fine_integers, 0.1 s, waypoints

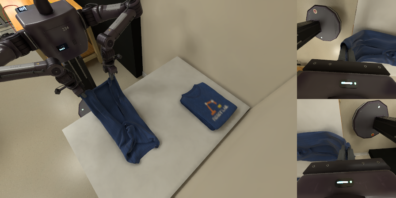R 363 -100 168, 0 14 -99, -100 2 0, 6. L 356 122 169, 0 -14 -99, 100 -1 0, 6. Base. Camera 1039 -129 942, -40 36 -84, 67 74 0
36308,-10021,16821,-21315,21660,1511,636,35610,12218,16864,21632,21357,-1520,621,0,0,0

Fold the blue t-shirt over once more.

38347,-10057,18924,-21207,21513,1221,727,37880,12223,18938,21561,21240,-1210,748,-22,-3,0
